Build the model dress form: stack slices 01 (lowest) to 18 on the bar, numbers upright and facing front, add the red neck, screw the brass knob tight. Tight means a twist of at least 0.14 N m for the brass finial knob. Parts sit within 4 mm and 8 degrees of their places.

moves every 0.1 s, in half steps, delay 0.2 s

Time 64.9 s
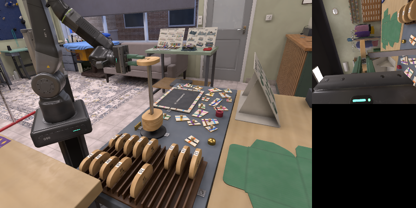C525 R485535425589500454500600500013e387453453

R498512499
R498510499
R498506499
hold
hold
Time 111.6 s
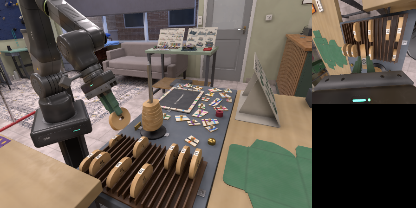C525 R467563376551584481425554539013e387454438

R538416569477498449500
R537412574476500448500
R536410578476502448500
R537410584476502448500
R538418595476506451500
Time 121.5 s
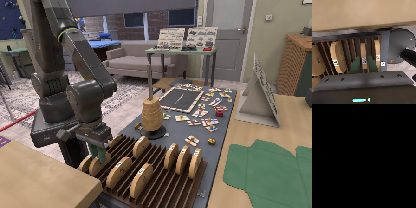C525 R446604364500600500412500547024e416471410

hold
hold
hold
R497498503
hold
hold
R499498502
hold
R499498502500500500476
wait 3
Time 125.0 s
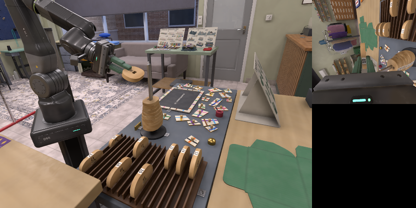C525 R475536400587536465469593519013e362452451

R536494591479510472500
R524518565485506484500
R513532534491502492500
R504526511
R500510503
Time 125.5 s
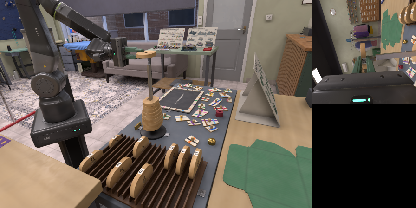C525 R485530424588501453499600501013e381453451

hold
hold
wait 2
R500500497
R501502496
hold
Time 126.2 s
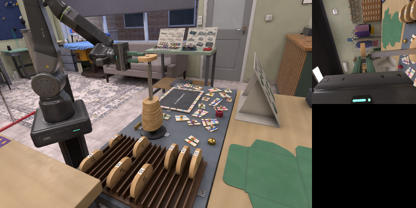C525 R486532425589500454500600500013e383453452

hold
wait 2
R498502499
R498506499
R498510499
R498512499
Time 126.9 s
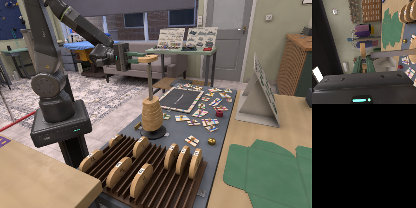C525 R486533425589500454500600500013e385453452

R498512499
R498510499
R498510499
R498510499
R498510499
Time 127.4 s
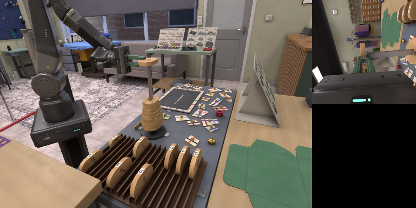C525 R486536425589500454500600500013e388454453

R498510499
hold
hold
hold
R498526499
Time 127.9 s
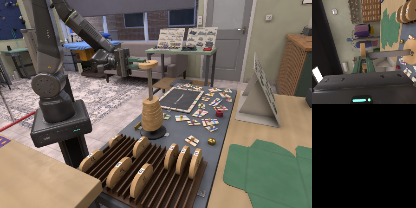C525 R486538425589500454500600500013e392454454

R498556499
R501576498
R500582500
R498584499
R498578499
R498564499
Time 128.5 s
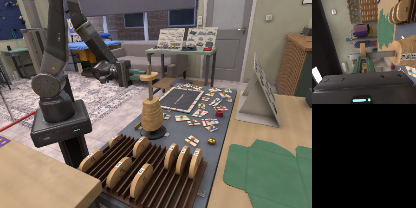C525 R486555425589500454500600500013e420465461

R498548499
R497526497
hold
hold
hold
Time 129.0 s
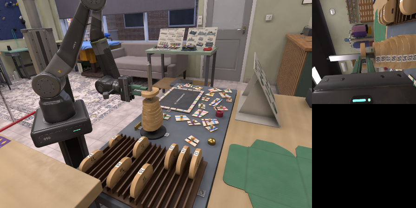C525 R486568425589500454500600500013e435475465

hold
hold
R498498499500500500511
hold
hold
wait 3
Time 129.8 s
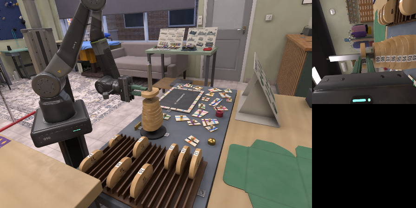C525 R486568425589500454500600500024e435475465

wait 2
R496502502
R490504505
R488504505
R488504505
R489504504
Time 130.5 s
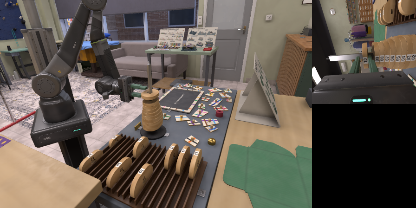C525 R485569425589500454500600500024e435476465

R489504504
R488504505
R486502504
R484500507
R479498506502500501500
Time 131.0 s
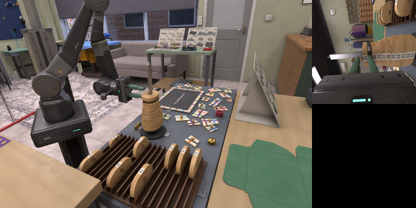C525 R482570427589500454500600500024e437477468

R475498492507500511500
R472502474514498520500
R473514461521494531500
R478528455526492538500
R485538450529492543500
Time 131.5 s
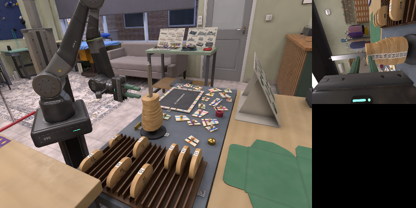C525 R477570425589509454493600505024e431472466

R494542448531492547500
R502540442530492549500
R507536436530494549500
R510530432528494550500
R510524438528494550500
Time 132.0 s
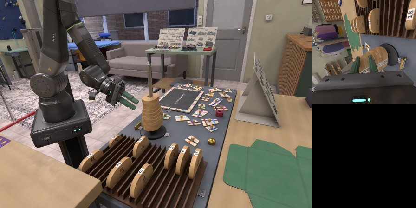C525 R475581410577557470451582529024e406458443

R507522443524498552500
R503524444520502554500
R500524448519504555500
R500522453517502554500
R501522459515502550500
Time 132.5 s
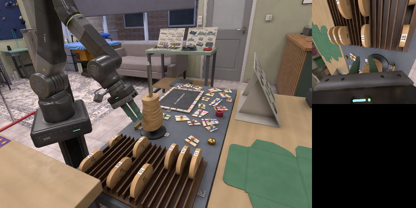C525 R478587394542590488420543542024e410461434

R503526463512502544500
R502530470510502535500
R501532477508502525500
R500522487
R498508496500500503500
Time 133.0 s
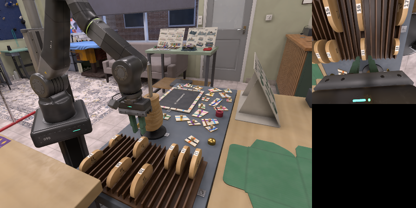C525 R479594384506600499412506546024e424469425

hold
hold
hold
hold
R497498503
R497496503
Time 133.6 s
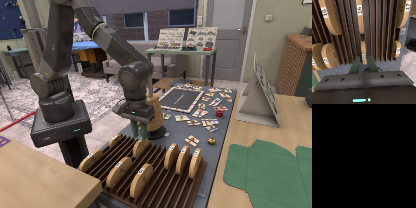C525 R479597382500600500412500547024e428472423

hold
hold
hold
R496514499
R496530499
R497534497
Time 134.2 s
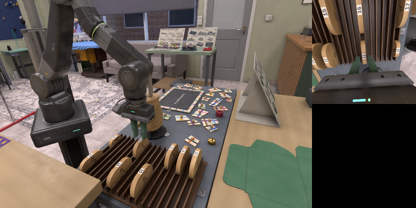C525 R479596383500600500412500547024e427472423

R498526499
R497514500
hold
R496498502
hold
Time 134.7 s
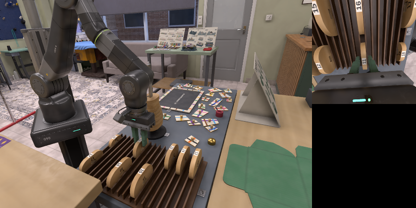C525 R479603382500600500412500547024e431475421

hold
hold
R497498500500500500476
hold
hold
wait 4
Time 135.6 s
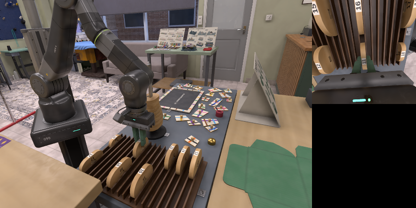C525 R479603382500600500412500547013e431475421

hold
R497464500
R499426502
R499394502
R499386502498500496500
R500394506494498476500
R504408514491496458500
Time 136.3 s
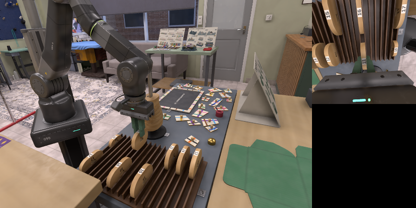C525 R479587382501600500412501547013e420467426

R506426521486494449500
R509440523486494446500
R511444527486496446500
R511440527486496446500
R509432529483498446500
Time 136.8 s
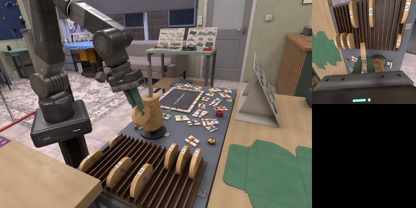C525 R481566387540591491418540541013e396456438

R505424531481500448500
R502418535479502448500
R503414539476502448500
R504412548475504450500
R506414558476506451500
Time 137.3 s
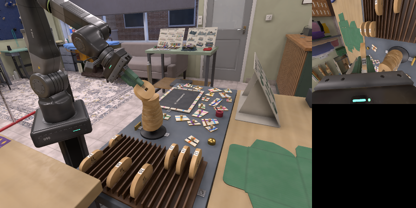C525 R483549394575563479444577531013e379452446

R507424572475510452500
R508440580473514454500
R507466587474516462500
R507494587476516472500
R504518564483510483500
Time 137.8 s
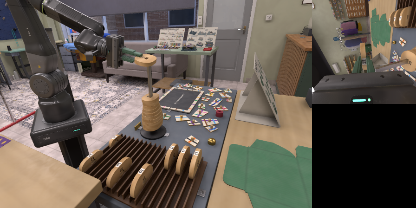C525 R484529411591518462486598512013e367452449

R504534535491504492500
R502526513
hold
hold
hold
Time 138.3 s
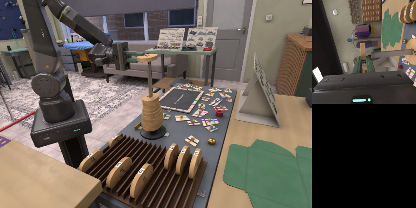C525 R485532425588500453500600500013e383453452

hold
hold
R500500497
hold
R500502497
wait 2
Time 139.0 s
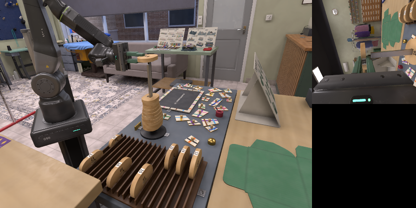C525 R485532425588500453500600500013e383453452

R498498499
R498500499
R498504499
R498508499
R498508499
R498510499
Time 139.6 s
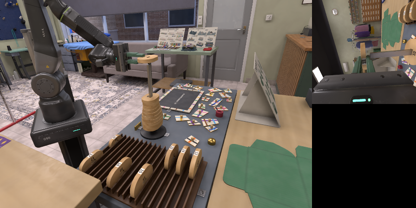C525 R485534424588500453500600500013e385453452

R498510499
R500510500
R500510500
R498512499
R498512499
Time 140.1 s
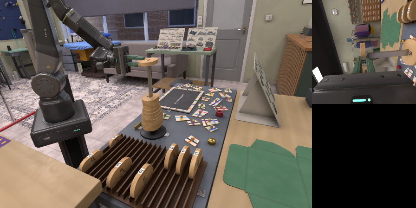C525 R486536425588500453500600500013e388454453

R498508499
hold
hold
hold
R498534499
R498570499
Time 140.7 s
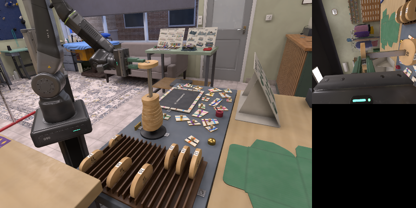C525 R485538425588500453500600500013e391454454

R501592498
R500594500
R498584499
R498564499
R498536499
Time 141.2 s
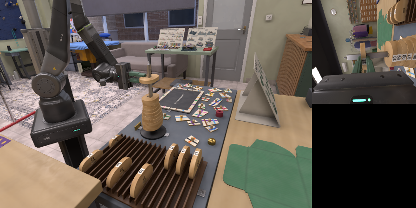C525 R486558425589500453500600500013e424467462

hold
hold
hold
hold
hold
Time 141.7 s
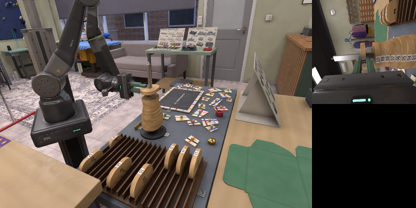C525 R486565425589500453500600500013e430472463

R498500499500500500511
hold
hold
R498498499
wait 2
R494500500
R490502502
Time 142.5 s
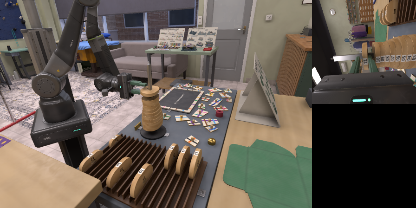C525 R486565425589500453500600500024e430471463

R488504505
R488504505
R488504505
R489504504
R489504504
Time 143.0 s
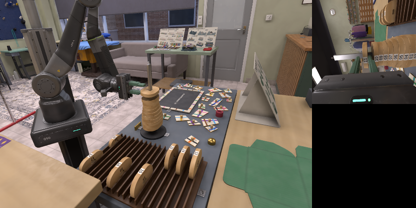C525 R484566426589500454500600500024e431472465

R489504504
R488502505
R486500504
R477496496502500504500
R472494484505500510500
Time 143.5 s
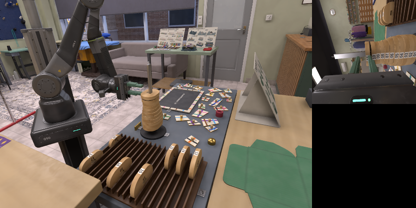C525 R481567427589500453500600500024e432474467

R467500462511500518500
R468512444516498527500
R477526434523496535500
R493538431528494542500
R515544429528494545500
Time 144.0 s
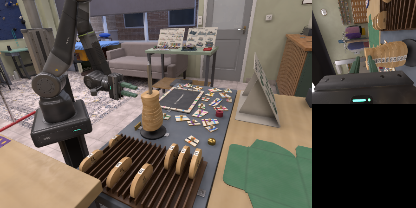C525 R474568418588519455484598510024e417463455

R534542426529494546500
R549538421529492546500
R554530417528492545500
R547524429523496541500
R535518446517498535500
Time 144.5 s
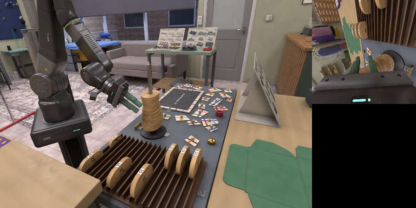C525 R482579398574561471446579530024e407459438

R530516455515500531500
R533520449516502537500
R540522447518502544500
R544524448518500550500
R544522451518500550500
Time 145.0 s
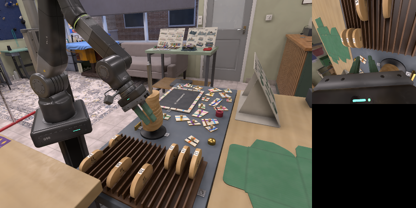C525 R492583385552584483426554540024e414463431

R542524454515502547500
R537524456513502543500
R528528464511502533500
R520532473508502522500
R510522485504502511500
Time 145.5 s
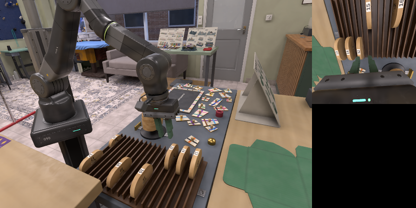C525 R505591370508600498412508546024e439483417

hold
hold
R499498502
hold
R499510502
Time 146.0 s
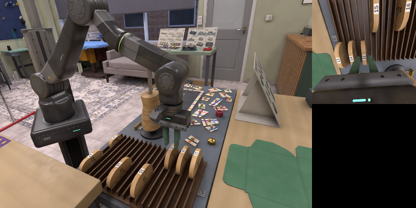C525 R507595368500600500412500547024e443488415

R497524503
R497530503
R499528502
R497516500
R497506500
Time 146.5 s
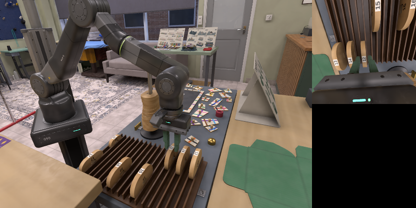C525 R507600368500600500412500547024e445491414

hold
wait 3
R497496503
hold
R496496502
hold
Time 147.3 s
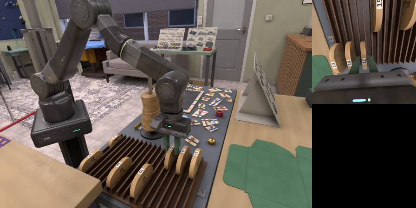C525 R507602368500600500412500547024e445491414

hold
R499498502500500500476
hold
hold
R497498500
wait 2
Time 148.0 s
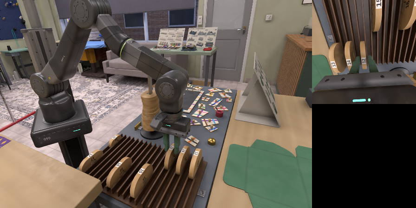C525 R507601368500600500412500547013e445491414

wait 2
R497466500
R497432500
R497404500
R497394503500498497500
R492392512496498483500
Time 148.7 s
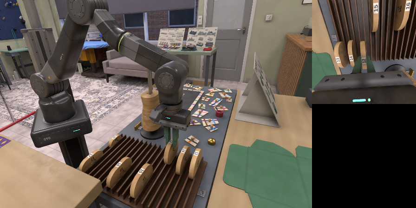C525 R507592368500600500412500547013e443488415

R485402521490496468500
R478420532488494456500
R478438539489494451500
R478448544489494451500
R476448547489496451500
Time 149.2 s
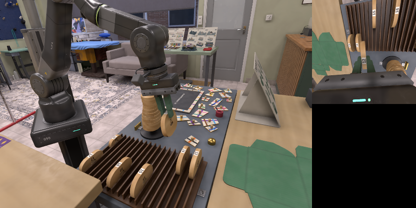C525 R504567374530595493415530542013e420467426

R471442549487496450500
R467436551486498449500
R468428554482500450500
R468420557480500452500
R468416562479502453500
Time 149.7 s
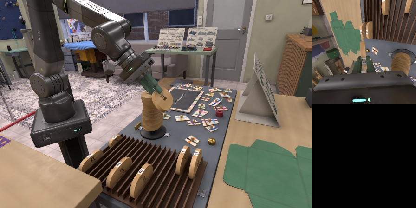C525 R497553386566574485434567535013e399457437

R468416565479502453500
R470418572478504452500
R472426576476506454500
R474442583477512457500
R476462587477514459500
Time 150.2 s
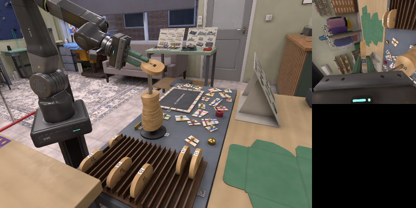C525 R488530405591530470474595518013e368452449

R483490582477518468500
R492516574478518479500
R500534550485512490500
R502540525
R502526507498502499500
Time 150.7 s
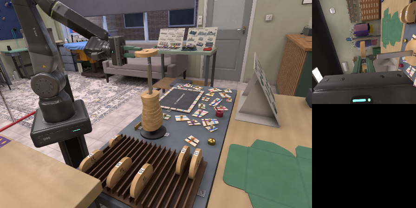C525 R483528424589502454499600501013e372452449

R502510501
hold
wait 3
R500500497
R500502497
R500502497
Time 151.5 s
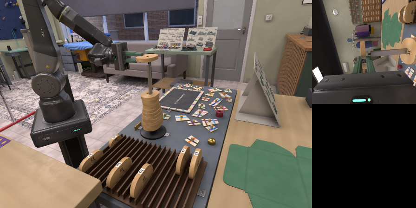C525 R484532426588500453500600500013e382453452

hold
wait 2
R500502500
R500506500
R498510499
R498510499
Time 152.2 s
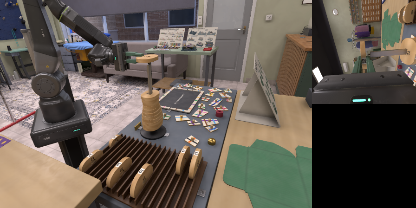C525 R484533426588500453500600500013e383453452

R498510499
R498510499
R498510499
R498510499
R498510499
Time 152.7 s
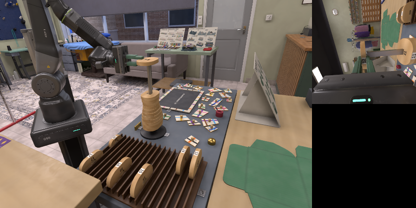C525 R484536426588500453500600500013e388454453

R498510499
R498506499
hold
R498500499
hold
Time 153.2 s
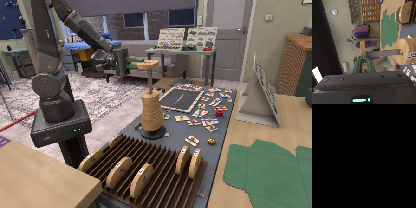C525 R484538426588500453500600500013e391454454

R498504499
R498528499
R498558499
R500578500
R500580500
R498570499
